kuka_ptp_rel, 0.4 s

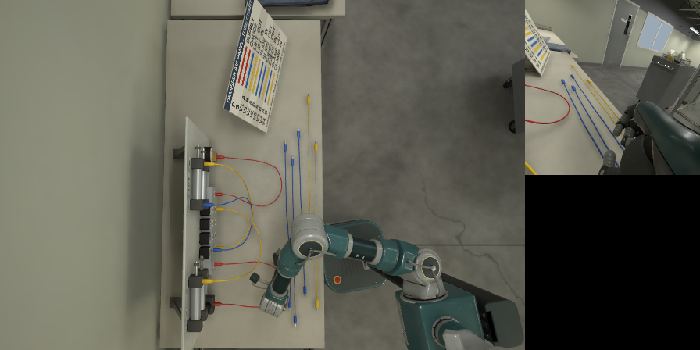R joints 105 28 -134 99 -73 107 35, 428 -248 102, 3 -45 -89, -83 -51 23, 12, tips 18 28 106, 17 66 108, 6 44 74, -10 40 66, -21 39 59. Torso joints 723. Camera 467 -436 1320, -1 -7 -100, -98 18 0

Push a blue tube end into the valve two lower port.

PTP_REL {A1 3.01, A2 15.22, A3 -5.48, A4 4.15, A5 -4.60, A6 -3.29, A7 1.83}
GRIP(12.3)
